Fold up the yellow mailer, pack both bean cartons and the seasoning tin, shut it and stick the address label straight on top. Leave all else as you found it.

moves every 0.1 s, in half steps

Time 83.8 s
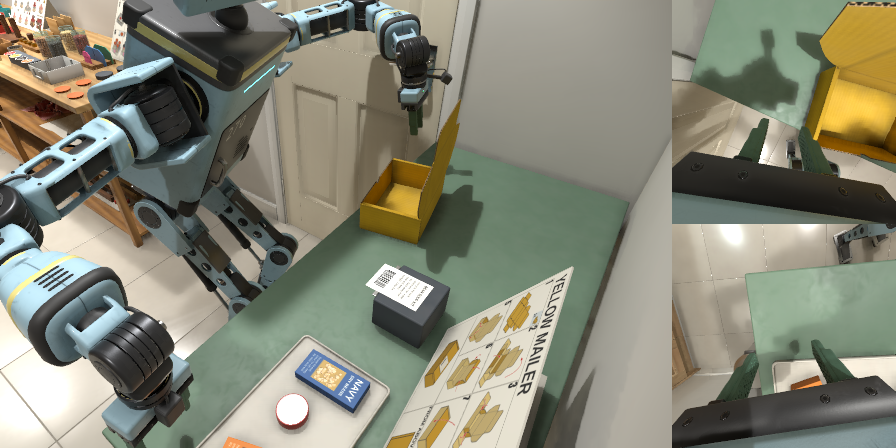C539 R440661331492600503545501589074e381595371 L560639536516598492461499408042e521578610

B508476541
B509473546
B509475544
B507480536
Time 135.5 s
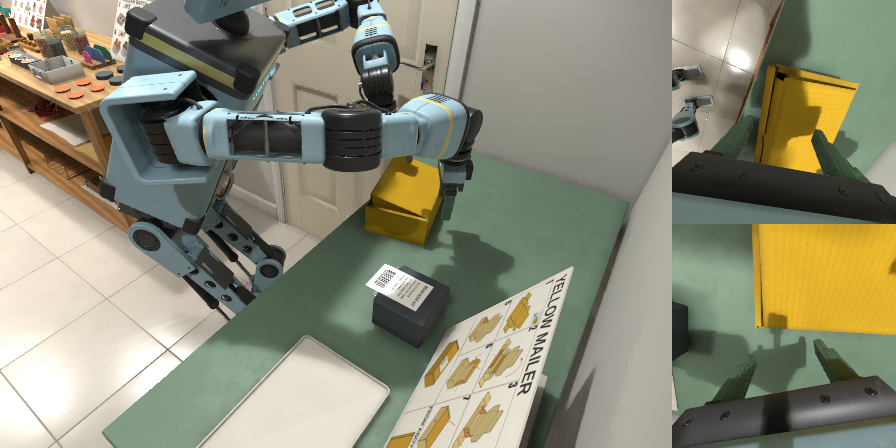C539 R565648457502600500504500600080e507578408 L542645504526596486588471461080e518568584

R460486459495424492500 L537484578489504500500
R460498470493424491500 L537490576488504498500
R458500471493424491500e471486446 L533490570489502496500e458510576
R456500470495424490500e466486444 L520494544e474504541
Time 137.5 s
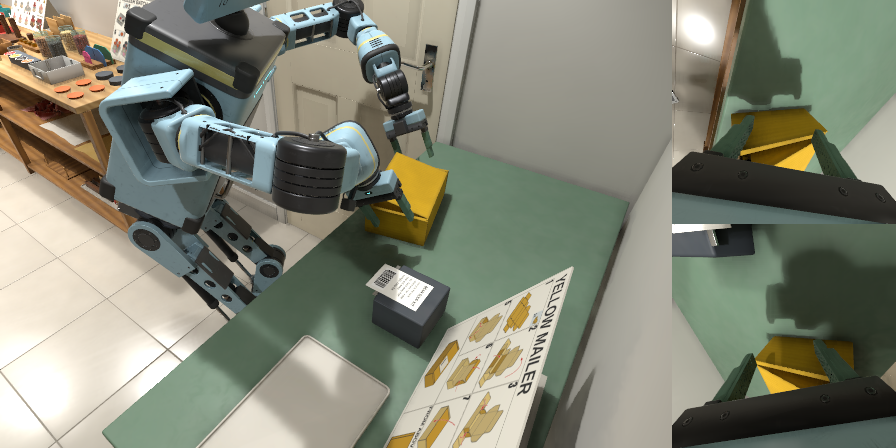C539 R536656452552586501419548533080e493578381 L561657522536585462580451467080e509581607

R499558519 L528558483
R502552511 L520548482
R505530515 L505528481501500498500
R507510522 L494508481
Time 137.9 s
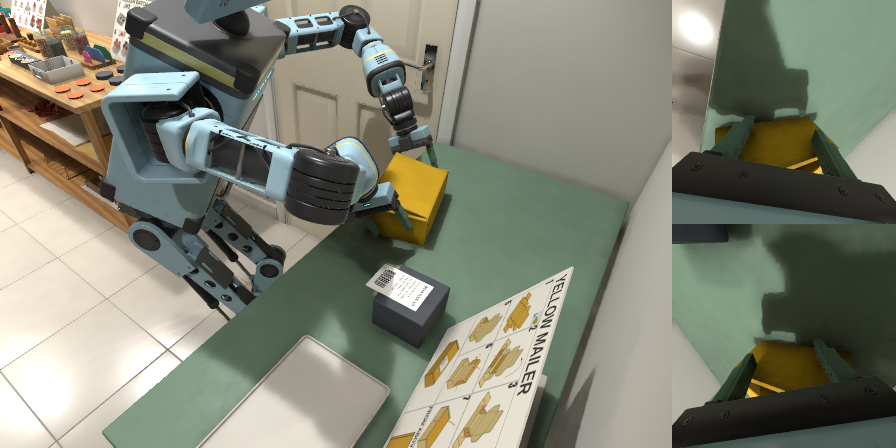C539 R537665456553585501420550533080e497586385 L564666517537585462580450466080e513588602

R509500521 L492500482
R507500515 L493500485
R506498513 L493498485
L493498485
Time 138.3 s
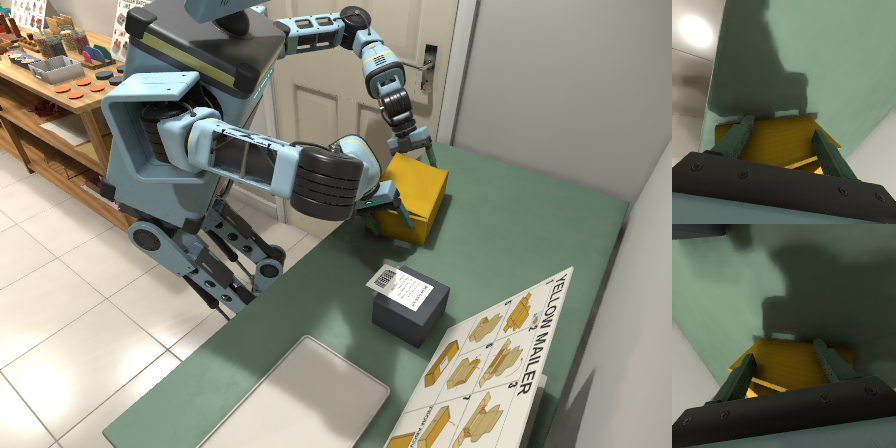C539 R537665457552585499420549533080e499586388 L564666517538585464580450466080e513588600

R503496514503498497500
hold
hold
hold
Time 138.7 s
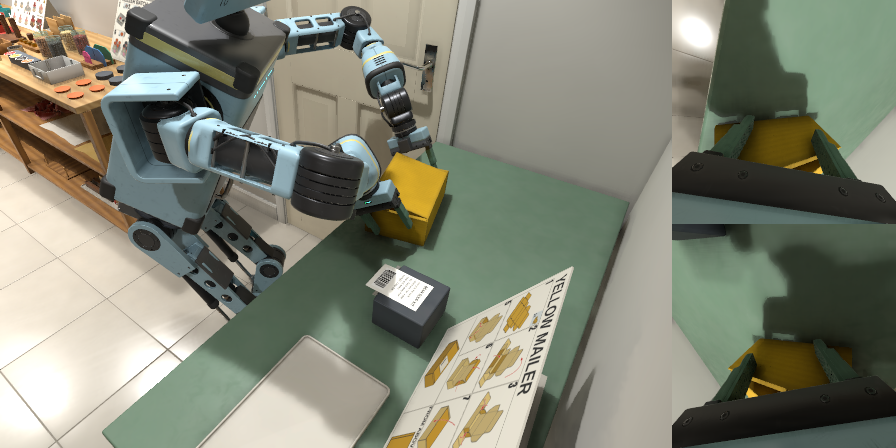C539 R537665457552585498420550533080e499587389 L564666517538585464580450466080e513588600

R509490510509498510500e496484494 L498490484501504515500
R514480508514498525500e490468486 L505482482506502528500
R520474503519498533500e487468484 L510474480511502534500
R523474502521498536500 L510476480511502538500
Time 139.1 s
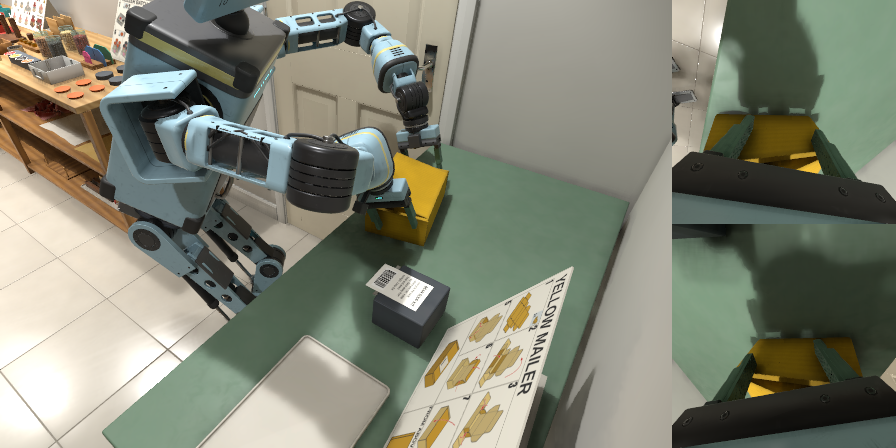C539 R540662456535594505412531537080e497582386 L566662516521593471588469463080e517583594

R525472501521498536500 L515472478513502539500
R523476500521498536500 L515478478512502541500
R525478501521500536500 L517478479511502538500
R523480500519500535500 L515482478512500537500
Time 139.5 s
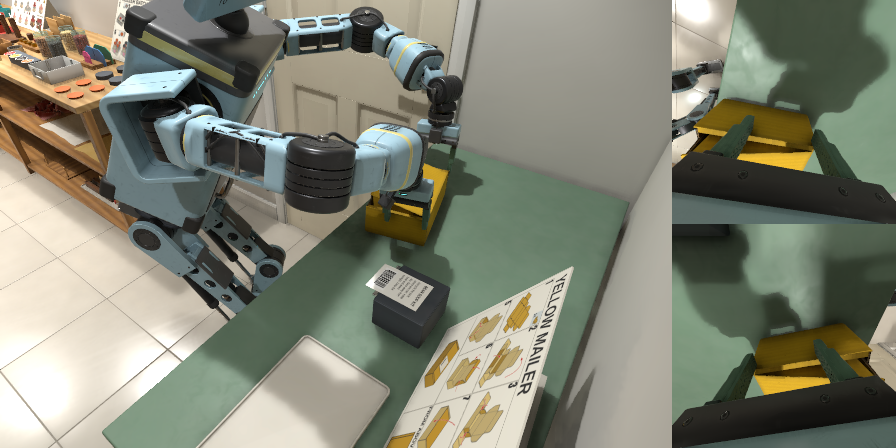C539 R544657454508598516408501539080e496581385 L571658514494598482592499461080e522584579

R523482502520500531500 L515484478511500534500
R523486502519500529500 L515486478509500531500
R519490501516500525500 L513490482509500527500
R515492495511500521500 L514492490507500522500
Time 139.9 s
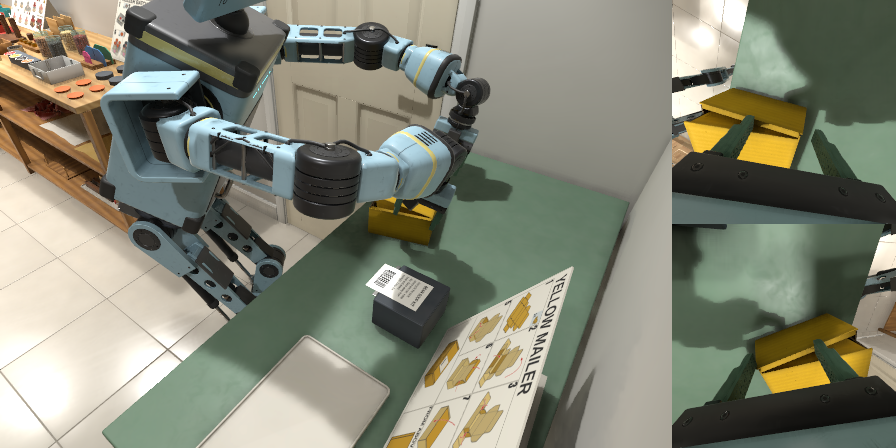C539 R549655454488595527410478537080e499585388 L574655510473596490590522462080e525588558

R510494497506500511500 L508494495503500514500
R504498500503500503500
R500500500
hold
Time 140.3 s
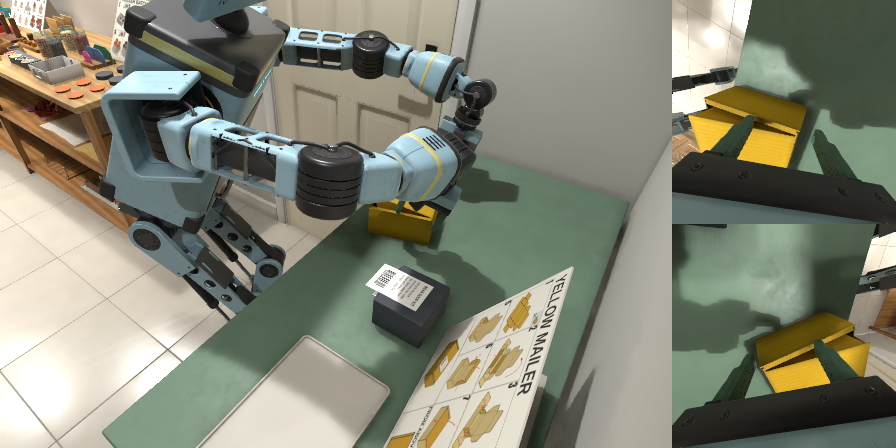C539 R549654454485594529411474537080e500587390 L575655510468594490589526462080e524591549

hold
hold
hold
R497498497497500497500 L495486502501498492500
R496496494496500494500 L488474504504496484500
